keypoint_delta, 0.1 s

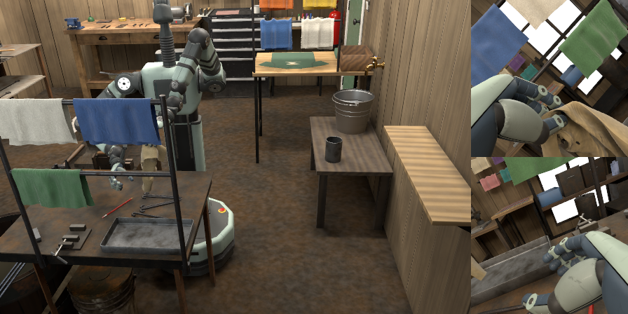R -501 889 1463, 75 31 -58, -60 -2 -80, 44, tips 12 11 104, 18 68 105, 3 67 105, -10 68 102. L -355 682 1397, -24 84 -48, 27 54 80, 0, tips 17 -36 103, 24 -47 106, 3 -49 105, -11 -43 103. Base. Camera 1724, -2 47 88, 100 4 0

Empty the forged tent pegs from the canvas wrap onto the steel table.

R517495505489503482489496493t501501500i500500500m500500500r500500500 L500500500501502504499497497t500478489i493515493m501509496r500500500 B500500500
